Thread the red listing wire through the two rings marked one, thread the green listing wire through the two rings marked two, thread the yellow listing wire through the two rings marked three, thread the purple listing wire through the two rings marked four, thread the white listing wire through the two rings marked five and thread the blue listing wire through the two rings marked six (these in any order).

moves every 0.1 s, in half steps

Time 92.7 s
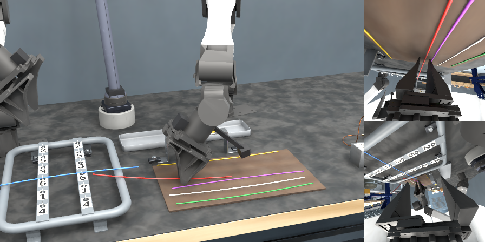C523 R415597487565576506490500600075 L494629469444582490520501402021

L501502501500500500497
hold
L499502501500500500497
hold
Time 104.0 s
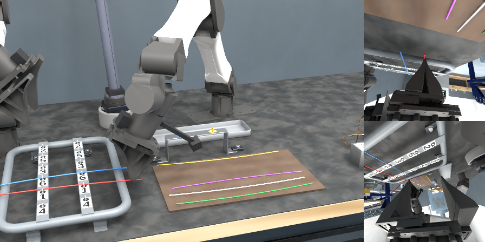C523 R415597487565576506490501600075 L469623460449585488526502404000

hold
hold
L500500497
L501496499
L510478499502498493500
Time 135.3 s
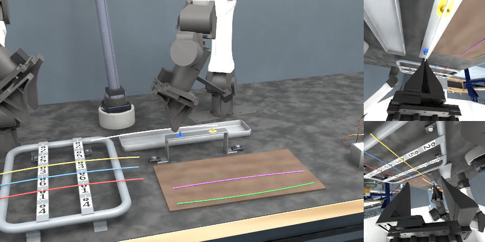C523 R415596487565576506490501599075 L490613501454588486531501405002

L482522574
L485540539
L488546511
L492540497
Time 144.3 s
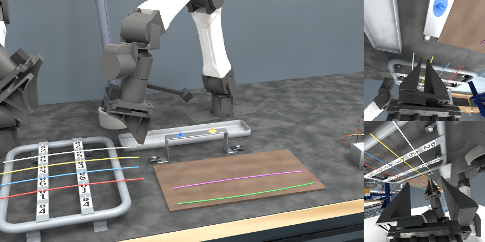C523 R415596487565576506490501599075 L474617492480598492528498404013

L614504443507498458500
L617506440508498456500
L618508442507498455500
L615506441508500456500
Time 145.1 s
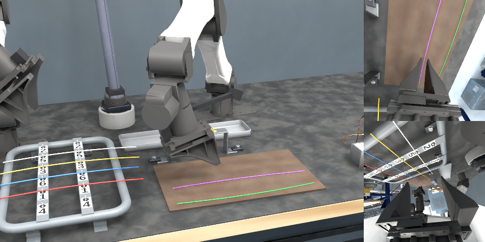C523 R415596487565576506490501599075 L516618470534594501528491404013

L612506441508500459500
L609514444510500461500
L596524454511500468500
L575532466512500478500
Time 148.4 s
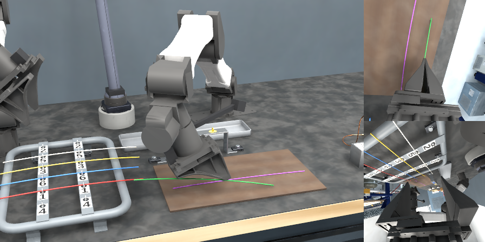C523 R415596487565576506490501599075 L516620459543590496526484405000

L385496506479500495500
L411504501480500491500
L438512498482498487500
L463516496486498485500
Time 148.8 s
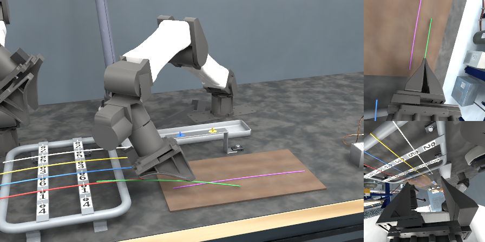C523 R415596487565576506490501599075 L500621459548586485525471408000

L479516498489496486527
L492512500495498489500
L497506500
hold
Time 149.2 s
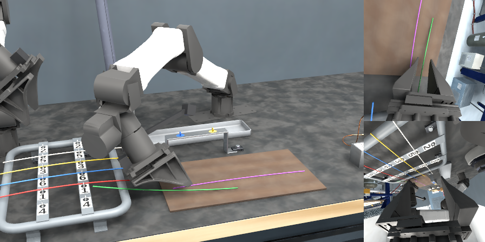C523 R415596487565576506490501599075 L498623458553583483524466409027

L501502501500500500500
L501496501500500511500
L500492500501502527500
L499494499503508552500
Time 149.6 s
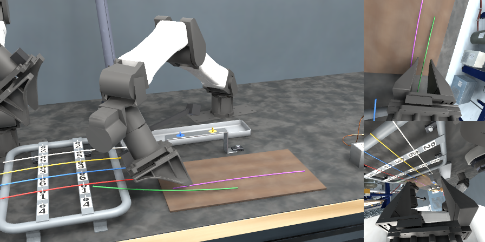C523 R415596487565576506490501599075 L498622458544588483527469409027

L497498500502512572500
L496502501503514588500
L494506503504516592500
L494508503503516591500
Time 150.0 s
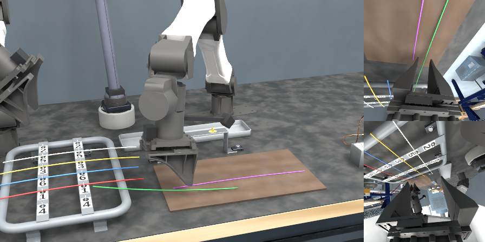C523 R415596487565576506490501599075 L498623458489598484531488406027

L497508503502514584500
L499506501501510568500
L500504500501508551500
L500500500500506530500
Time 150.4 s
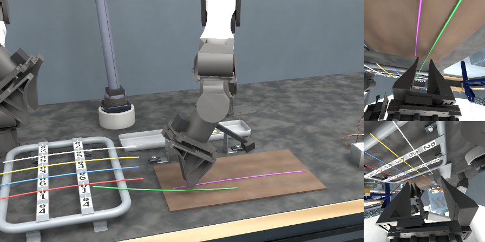C523 R415596487565576506490501599075 L497625459450585486528501404027

hold
hold
hold
L497506497500506500500
L499514496500510500500
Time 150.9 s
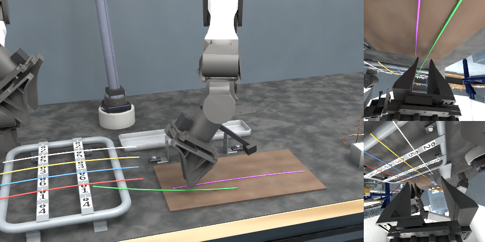C523 R415596487565576506490501599075 L497625459447584487526502403027

L497518494500512500500
L496520496500514500500
L497518494501514499500
L497516497501512499500
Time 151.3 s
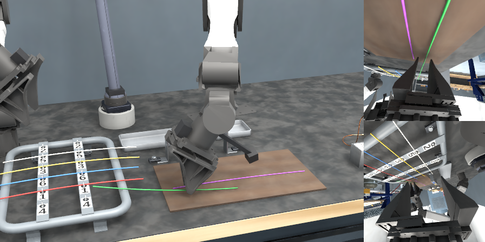C523 R415596487565576506490501599075 L497628458447585491518501402027

hold
L499504501501504501500
hold
L499502501500502500497
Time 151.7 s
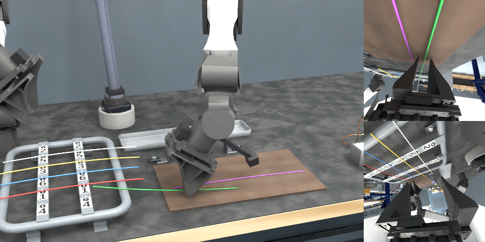C523 R415596487565576506490501599075 L497629457447585493515502401027

L499502501
L500502500500502500497
hold
L499502501500500500497
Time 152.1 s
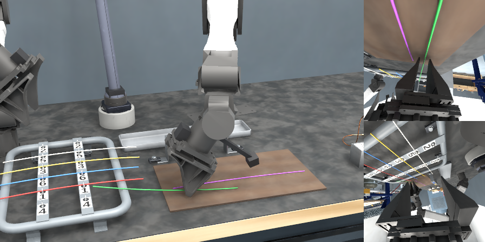C523 R415596487565576506490501599075 L497629457447585493515501401021

L499502501
L500502500501500501497
hold
L499500501500500500497
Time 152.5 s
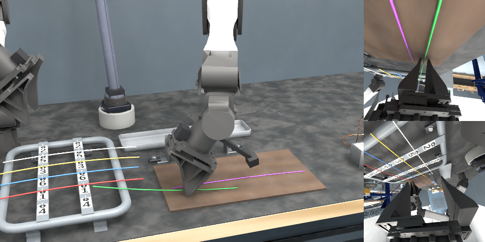C523 R415596487565576506490501599075 L497629457447585493515502401015

hold
L500502503500500500497
hold
L500502503503500500497
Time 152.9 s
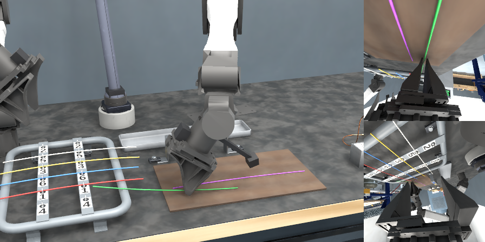C523 R415596487565576506490501599075 L497629457447584493515501401009

hold
L500500500501500499497
L500500500500500500500
L501486501
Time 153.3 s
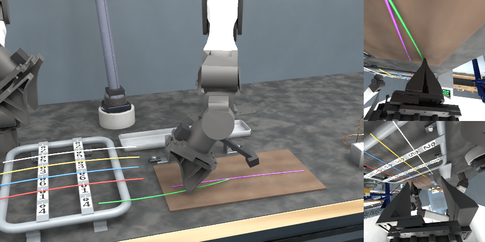C523 R415596487565576506490501599075 L497629457447585493515502401000

L501460501501498499500
L504430507
L506408519500496497500
L500418547500496497500
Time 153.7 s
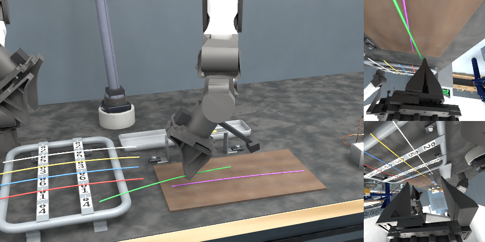C523 R415596487565576506490501599075 L497619459448585493516502401000

L493446580500496497500
L484474608500496497500
L479492621
L476498624500498497500
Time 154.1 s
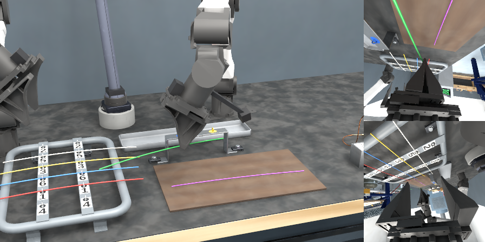C523 R415596487565576506490501599075 L495612473449586492518502402000

L476502624500498497500
L479500624
L480500622
L482506615500496497500
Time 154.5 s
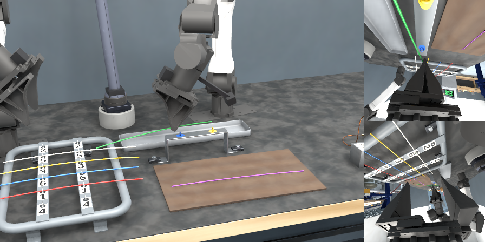C523 R415596487565576506490501599075 L490611499450586492518502402000

L482516604
L483528576
L486538543
L487544518
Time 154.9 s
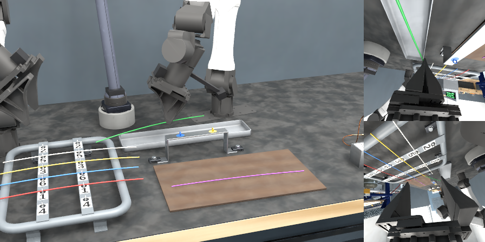C523 R415596487565576506490501599075 L487616515451587492520502402000

L487544509
L491534505
L497520503
hold
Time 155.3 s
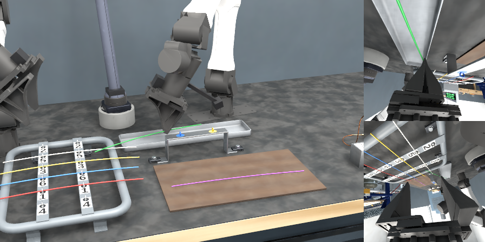C523 R415596487565576506490501599075 L485622516451587492520502402000

hold
hold
L499500501500504500500
L496500504500508500500
L493500504500512500500
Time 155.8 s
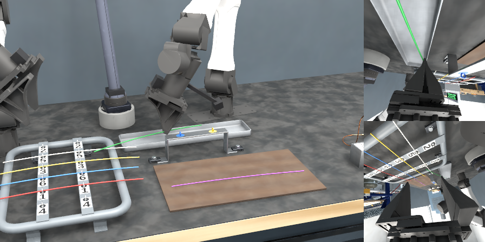C523 R415596487565576506490501599075 L485622517451587493517501401000

L491498505500514500500
L491498505501514501500
L493498507501514501500
L493498507501514501500
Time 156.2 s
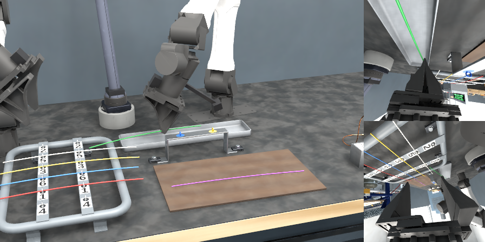C523 R415596487565576506490501599075 L483622517450587497508502400000

L493498507501514501500
L491500508503514500500
L491500508503514500500
L493498507501514501500
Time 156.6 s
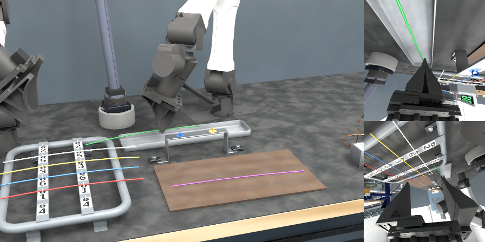C523 R415596487565576506490501599075 L482622519450587502500503400000

L493498507501514501500
L493498507501514501500
L493498507501512501500
L496498504500508500500
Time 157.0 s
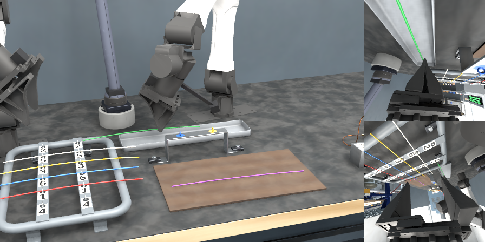C523 R415596487565576506490501599075 L481622519450586506492503400000

hold
hold
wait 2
L492502497500504500500
L486504494
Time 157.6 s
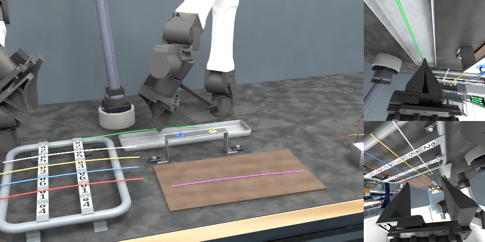C523 R415596487565576506490501599075 L480622519450586507491503400000

L488502493
L493500496499502501500
hold
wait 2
L489500494
